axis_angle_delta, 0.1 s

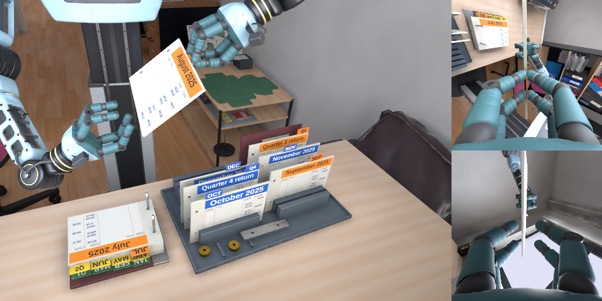R 493 27 1079, 1 81 59, 11 -58 80, 25, tips 19 -21 131, 19 21 131, -19 21 131, -19 -21 131. L 473 188 1197, -1 -81 -59, 13 -59 80, 0, tips 19 5 129, 19 -6 130, -19 -6 130, -19 6 130. Base. Camera 1111 73 1438, -77 23 -59, 25 97 6

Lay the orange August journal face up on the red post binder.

right position: 0.0 0.0 0.0; rotation: -0.17 0.15 -0.97 0.1; gripper: 2.6; index: 0.0 0.0 0.0; middle: 0.0 0.0 0.0; ring: 0.0 0.0 0.0
left position: -0.1 -0.4 0.1; rotation: -0.79 -0.49 -0.36 1.8; thumb: 0.0 -2.2 -1.4; index: 0.0 3.5 -2.7; middle: 0.0 3.3 -2.6; ring: 0.0 -3.3 -2.5
base: 0.0 0.0 0.0
